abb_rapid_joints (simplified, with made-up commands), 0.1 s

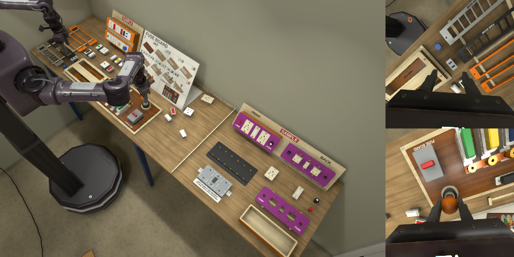R joints 94 55 -111 97 -72 0 -33, 480 -297 101, 0 0 -100, 27 96 0, 37. L joints 97 71 -108 110 -78 -2 84, 420 343 132, 0 0 -100, 70 71 0, 58. Torso joints 815. Base. Camera -47 -1122 1270, 40 35 -85, 66 -75 0
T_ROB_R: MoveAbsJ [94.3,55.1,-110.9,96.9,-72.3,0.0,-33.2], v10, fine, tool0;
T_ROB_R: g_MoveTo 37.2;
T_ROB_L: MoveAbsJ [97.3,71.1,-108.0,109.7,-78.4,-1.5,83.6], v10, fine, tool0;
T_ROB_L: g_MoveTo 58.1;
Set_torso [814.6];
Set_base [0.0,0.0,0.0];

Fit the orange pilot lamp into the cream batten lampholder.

T_ROB_R: MoveAbsJ [93.6,54.9,-111.1,96.5,-71.7,-0.3,-33.3], v30, fine, tool0;
T_ROB_R: g_MoveTo 0.0;
